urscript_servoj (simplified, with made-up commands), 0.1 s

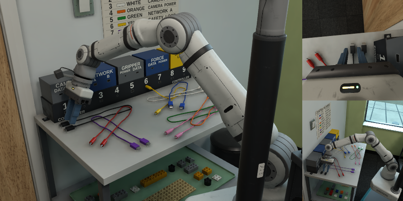R joints -37 39 77 28 61 -88, 526 469 41, -16 40 -90, 93 37 0, 28. Torso joints 287. Camera -541 491 574, 87 -26 -42, -29 -96 -2
servoj([-0.6499, 0.6722, 1.3385, 0.4900, 1.0595, -1.5342])
rq_move(191)
set_torso([0.287])

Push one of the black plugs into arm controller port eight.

servoj([-0.6518, 0.6834, 1.3606, 0.4904, 1.0216, -1.5404])
